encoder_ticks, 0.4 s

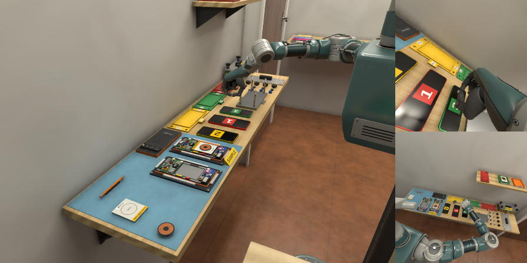R joints 77 61 -80 111 56 -64 49, 565 -196 887, 1 0 -100, 99 13 1, 0, tips 18 37 106, 19 55 108, 7 45 62, -10 43 56, -22 42 51. Torso joints 617. Base. Camera 33 785 1325, 51 -71 -48, -81 -58 0
2925,2741,1135,3315,2687,1315,2601,0,18,37,106,19,55,108,7,45,62,-10,43,56,-22,42,51,617,0,0,2048

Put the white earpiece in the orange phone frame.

2923,2550,1104,3319,2585,1212,2776,0,19,42,103,20,48,104,7,44,63,-10,43,56,-22,42,51,618,0,0,2048
